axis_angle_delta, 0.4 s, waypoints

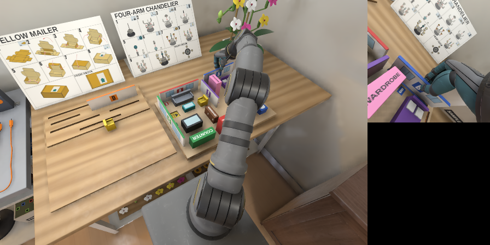R 543 -355 95, 1 -5 -100, 100 1 1, 4, tips 12 28 104, 17 45 105, 3 46 106. Base. Camera 5 123 613, 53 -28 -80, -48 -88 0

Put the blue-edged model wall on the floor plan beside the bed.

position: 0.1 0.1 -0.2; rotation: -0.83 -0.37 -0.43 0.1; gripper: 0.0; thumb: 0.0 0.6 -0.2; index: 0.0 -0.4 -0.1; middle: 0.0 -0.2 -0.1
base: 0.0 0.0 0.0
